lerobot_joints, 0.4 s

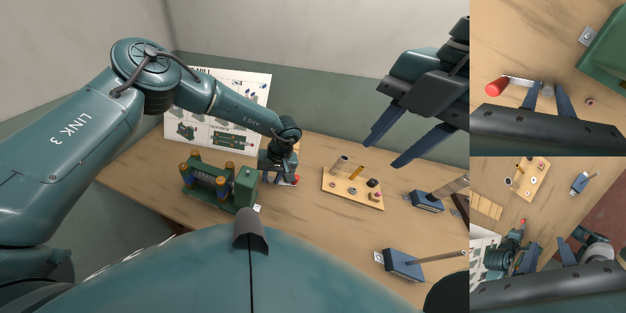R joints 149 57 -115 128 -51 94 128, 294 -218 302, 1 0 -100, -89 -45 -1, 37. L joints 102 -11 -123 77 -68 60 75, 416 -98 22, -1 0 -100, 7 100 0, 32. Torso joints 408. Base. Head 4 48. Camera 108 5 474, 67 5 -74, 7 -100 0
{"right_j1.pos": 149.5, "right_j2.pos": 57.5, "right_j3.pos": -114.9, "right_j4.pos": 127.5, "right_j5.pos": -50.7, "right_j6.pos": 93.8, "right_j7.pos": 127.8, "right_grip.pos": 34, "left_j1.pos": 101.6, "left_j2.pos": -10.5, "left_j3.pos": -122.6, "left_j4.pos": 77.2, "left_j5.pos": -68.0, "left_j6.pos": 60.3, "left_j7.pos": 74.6, "left_grip.pos": 29, "t1.pos": 408.4, "forward.pos": 0.0, "left.pos": 0.0, "turn_left.pos": 0.0, "pan.pos": 3.9, "tilt.pos": 48.1}

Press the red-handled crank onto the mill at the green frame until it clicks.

{"right_j1.pos": 149.5, "right_j2.pos": 57.5, "right_j3.pos": -114.9, "right_j4.pos": 127.5, "right_j5.pos": -50.7, "right_j6.pos": 93.8, "right_j7.pos": 127.8, "right_grip.pos": 34, "left_j1.pos": 101.6, "left_j2.pos": -10.5, "left_j3.pos": -122.6, "left_j4.pos": 77.2, "left_j5.pos": -68.0, "left_j6.pos": 60.3, "left_j7.pos": 74.6, "left_grip.pos": 12, "t1.pos": 408.4, "forward.pos": 0.1, "left.pos": 0.0, "turn_left.pos": 0.0, "pan.pos": 3.9, "tilt.pos": 47.9}
